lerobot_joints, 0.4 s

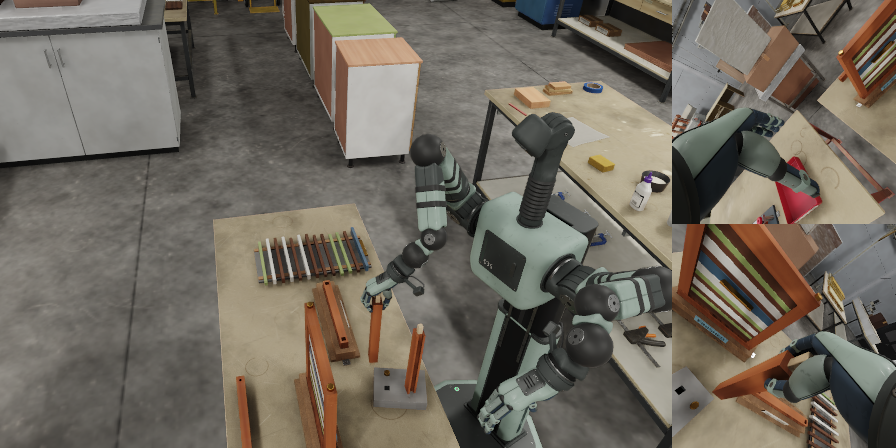R joints 148 4 40 130 52 2 46, 439 -138 330, -1 1 -100, 88 -47 -1, 21, tips 13 22 104, 19 56 105, 5 56 105, -9 36 47. L joints 158 39 29 67 56 -48 -77, 540 381 576, 0 0 -100, -94 33 1, 81, tips 13 10 103, 18 -89 104, 3 -89 105, -11 -90 102. Torso joints 810. Base. Camera 1109 677 1422, -43 -67 -61, -85 53 2
{"right_j1.pos": 147.5, "right_j2.pos": 4.0, "right_j3.pos": 39.7, "right_j4.pos": 130.4, "right_j5.pos": 52.2, "right_j6.pos": 1.6, "right_j7.pos": 45.9, "right_grip.pos": 26, "right_thumb_x.pos": 12.7, "right_thumb_y.pos": 22.0, "right_thumb_z.pos": 104.1, "right_index_x.pos": 19.5, "right_index_y.pos": 56.0, "right_index_z.pos": 105.1, "right_middle_x.pos": 4.8, "right_middle_y.pos": 56.0, "right_middle_z.pos": 105.0, "right_ring_x.pos": -8.6, "right_ring_y.pos": 36.0, "right_ring_z.pos": 46.8, "left_j1.pos": 157.7, "left_j2.pos": 38.7, "left_j3.pos": 28.8, "left_j4.pos": 66.6, "left_j5.pos": 55.7, "left_j6.pos": -47.9, "left_j7.pos": -77.3, "left_grip.pos": 100, "left_thumb_x.pos": 12.6, "left_thumb_y.pos": 10.3, "left_thumb_z.pos": 103.3, "left_index_x.pos": 17.7, "left_index_y.pos": -89.0, "left_index_z.pos": 104.3, "left_middle_x.pos": 3.4, "left_middle_y.pos": -89.5, "left_middle_z.pos": 105.3, "left_ring_x.pos": -10.6, "left_ring_y.pos": -90.1, "left_ring_z.pos": 102.1, "t1.pos": 810.0, "forward.pos": 0.0, "left.pos": 0.0, "turn_left.pos": 0.0}

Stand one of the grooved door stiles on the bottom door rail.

{"right_j1.pos": 154.5, "right_j2.pos": 20.4, "right_j3.pos": 28.5, "right_j4.pos": 131.8, "right_j5.pos": 49.5, "right_j6.pos": 4.7, "right_j7.pos": 24.5, "right_grip.pos": 8, "right_thumb_x.pos": 13.8, "right_thumb_y.pos": 35.9, "right_thumb_z.pos": 100.4, "right_index_x.pos": 18.7, "right_index_y.pos": 48.9, "right_index_z.pos": 103.3, "right_middle_x.pos": 5.3, "right_middle_y.pos": 50.1, "right_middle_z.pos": 102.3, "right_ring_x.pos": -8.6, "right_ring_y.pos": 35.6, "right_ring_z.pos": 47.5, "left_j1.pos": 158.0, "left_j2.pos": 38.9, "left_j3.pos": 28.7, "left_j4.pos": 66.9, "left_j5.pos": 55.8, "left_j6.pos": -47.8, "left_j7.pos": -77.4, "left_grip.pos": 100, "left_thumb_x.pos": 12.6, "left_thumb_y.pos": 10.3, "left_thumb_z.pos": 103.3, "left_index_x.pos": 17.8, "left_index_y.pos": -89.0, "left_index_z.pos": 104.3, "left_middle_x.pos": 3.4, "left_middle_y.pos": -89.5, "left_middle_z.pos": 105.3, "left_ring_x.pos": -10.6, "left_ring_y.pos": -90.1, "left_ring_z.pos": 102.1, "t1.pos": 810.2, "forward.pos": 0.0, "left.pos": 0.0, "turn_left.pos": 0.0}
